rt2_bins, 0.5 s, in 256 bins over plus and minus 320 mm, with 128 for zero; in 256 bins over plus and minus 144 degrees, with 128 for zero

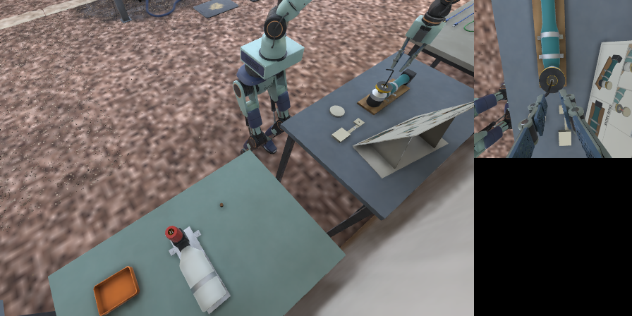R 510 321 1073, 0 -1 -100, 98 21 -1, 26. Base. Camera 780 -755 1690, -43 29 -86, 59 81 -2

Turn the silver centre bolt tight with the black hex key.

0 131 131 128 129 128 185 207 128 128 128
